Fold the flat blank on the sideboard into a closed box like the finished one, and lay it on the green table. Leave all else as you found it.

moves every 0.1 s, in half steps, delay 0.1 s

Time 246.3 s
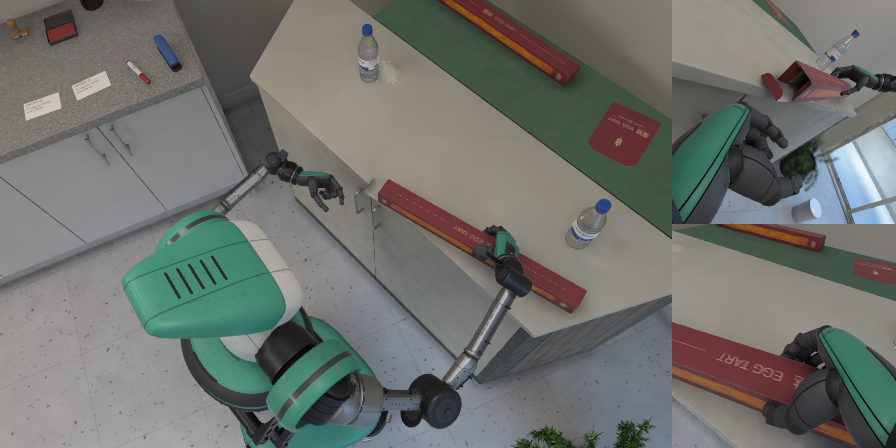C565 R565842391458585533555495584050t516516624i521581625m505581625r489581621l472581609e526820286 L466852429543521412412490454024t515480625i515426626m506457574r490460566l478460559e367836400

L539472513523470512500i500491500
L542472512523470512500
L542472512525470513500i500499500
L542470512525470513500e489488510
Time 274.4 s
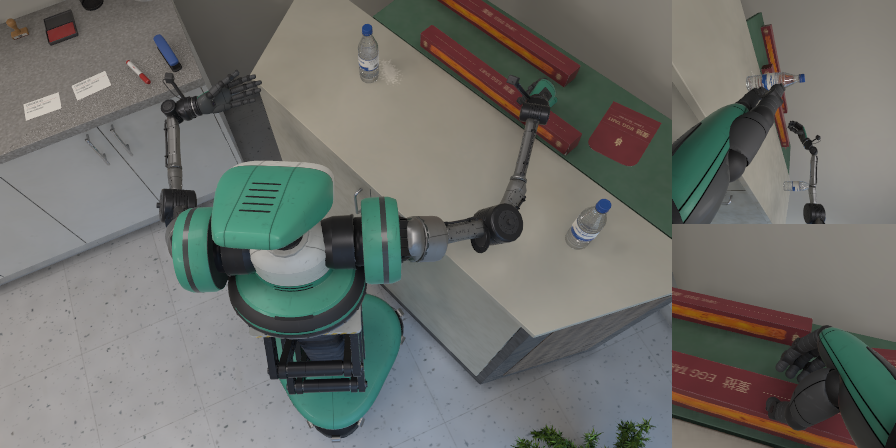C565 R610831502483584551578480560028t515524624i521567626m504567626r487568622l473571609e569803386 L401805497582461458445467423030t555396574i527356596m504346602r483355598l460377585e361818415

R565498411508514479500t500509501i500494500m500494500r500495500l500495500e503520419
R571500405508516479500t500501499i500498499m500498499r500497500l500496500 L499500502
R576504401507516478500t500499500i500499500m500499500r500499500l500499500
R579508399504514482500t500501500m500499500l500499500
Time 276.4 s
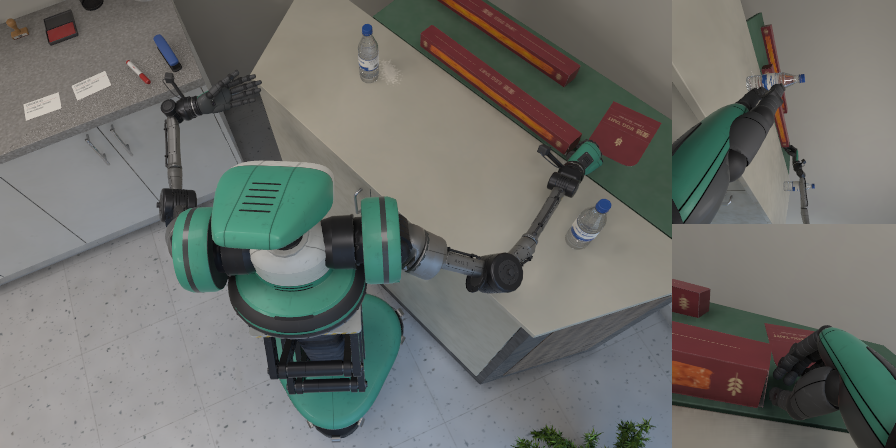C565 R642848464511581558579457544009t515535625i521559625m504559625r487560622l473562609e567812358 L401805497582461458445467423030t555396574i527356596m504346602r483355598l460377585e361818415

R494500506
hold
hold
R500498500
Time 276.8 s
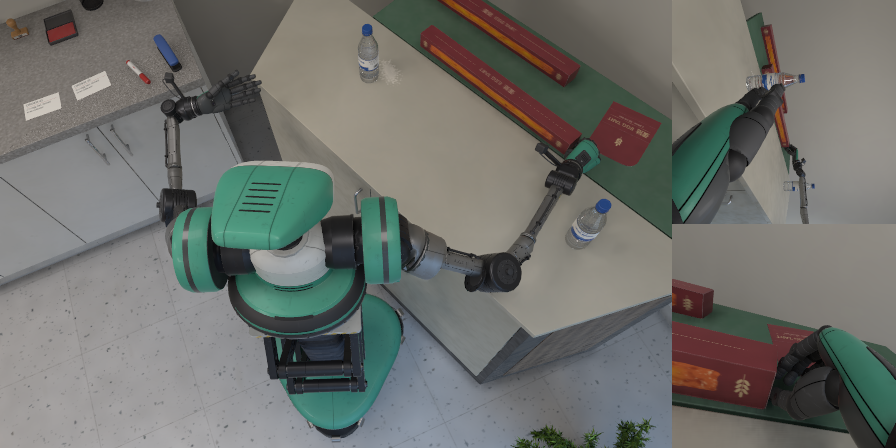C565 R641848465511581558579457544009t515535625i521559625m504559625r487560622l473562609e567813359 L401805497582461458445467423030t555396574i527356596m504346602r483355598l460377585e361818415

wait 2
R503494495
R509484489
R513468487495496497500
R512452489489492495500
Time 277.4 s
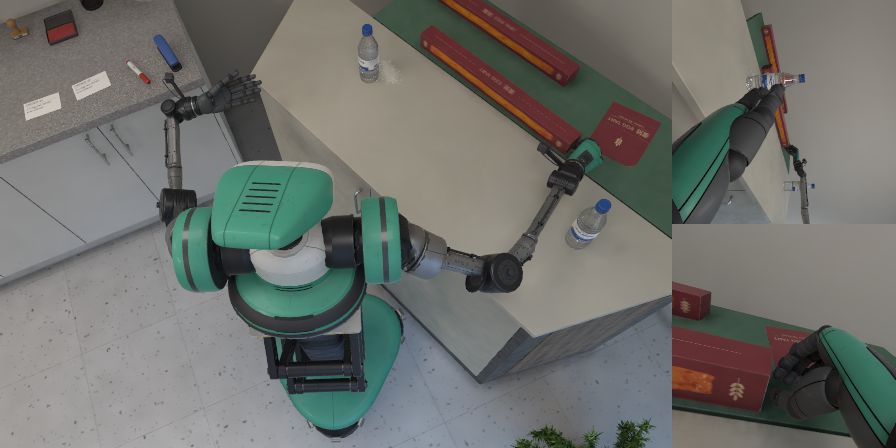C565 R642846464511581558579457544009t515535625i521559625m504559625r487560622l473562609e567812358 L401805498582461458445467423030t555396574i527356596m504346602r483355598l460377585e361818415

R507438497483486494500
R500434504477482495500
R495444511472480492500
R496460514470478491500
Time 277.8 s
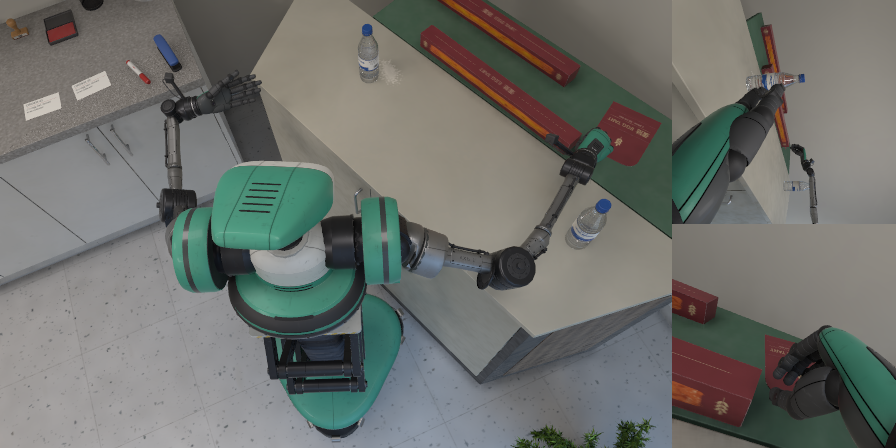C565 R643833463510589545571462560009t515535625i521559625m504559625r487560622l473562609e573799358 L401805497582461458445467423030t555396574i527356596m504346602r483355598l460377585e361818415

R498476515470478491500
R497484517472480492500
R497490517472480492500
R498492515474482493500
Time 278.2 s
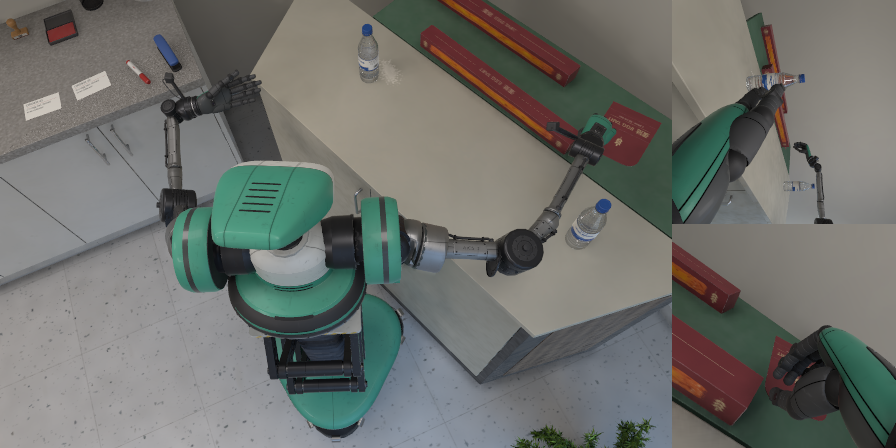C565 R643830465510596527558472576009t515535625i521559625m504559625r487560622l473562609e576790365 L401805497582461458445467423030t555396574i527356596m504346602r483355598l460377585e361818415

R498492511480486495500
R499494506488492497500
R501498503494496499500
hold
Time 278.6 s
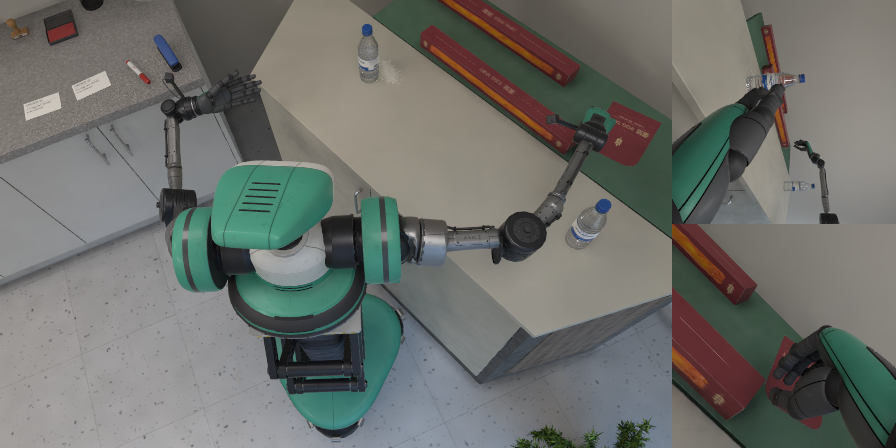C565 R643829467511598518552479583009t515535625i521559625m504559625r487560622l473562609e576785369 L401805498582461458445467423030t555396574i527356596m504346602r483355598l460377585e361818415

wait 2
Rt500499500i500502501m500499500
Rt499489502i499514503m501493494r501495497l500498499
Rt499473502i497530502m502483476r502483483l504488493
Rt500464500i496535499m502486460r503480465l508477477
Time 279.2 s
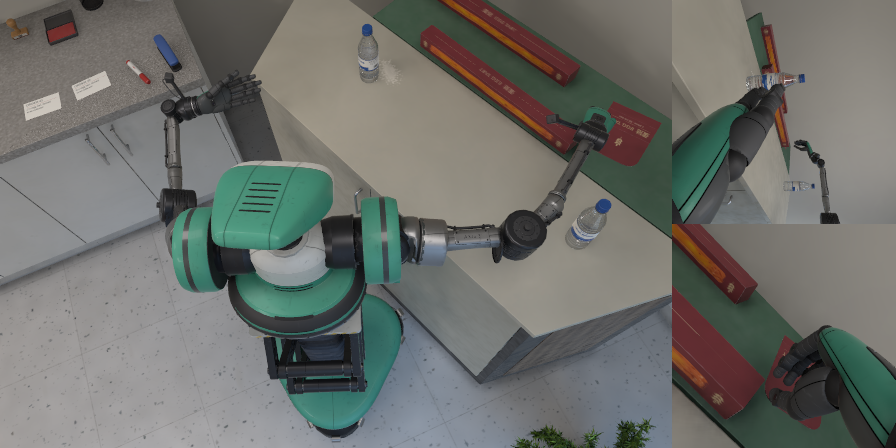C565 R643829467511598518552479583013t515532625i521564627m504557624r487559621l473561609e576784370 L401805497582461458445467423030t555396574i527356596m504346602r483355598l460377585e361818415

Rt501466497i496531495m502495461r502486456l506480462
Ri497518496m501500478r501497468l502491464
Rt500489497m500500492r500501484l500499478
Rm500500496r500501496l500501491
